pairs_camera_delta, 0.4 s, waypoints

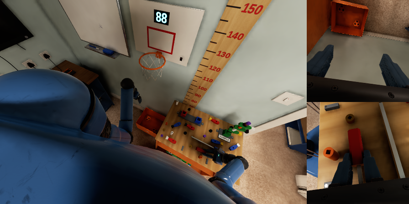R 412 403 825, -62 9 78, 48 -75 46, 25. L -151 -26 834, 3 37 93, -88 -42 20, 94. Base. Camera 1654, 0 -53 -85

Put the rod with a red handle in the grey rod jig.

R: position x=+0 y=-15 z=-21 rotation rx=+0.0 ry=+0.2 rz=-0.7 grip=-25 | L: position x=+0 y=+0 z=+0 | base forward=+0 left=+0 turn_left=+0.0
